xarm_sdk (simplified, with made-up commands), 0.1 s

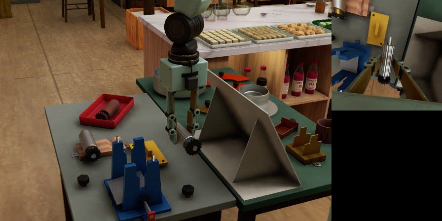R 370 -479 141, -1 -1 -100, -100 -8 1, 46. Base. Camera 811 558 756, -32 -85 -43, -94 34 1
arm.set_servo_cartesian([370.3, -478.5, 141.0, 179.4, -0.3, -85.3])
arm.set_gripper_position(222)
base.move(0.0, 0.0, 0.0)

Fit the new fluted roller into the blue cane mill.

arm.set_servo_cartesian([407.2, -462.0, 177.1, 179.9, -0.1, -85.2])
arm.set_gripper_position(161)
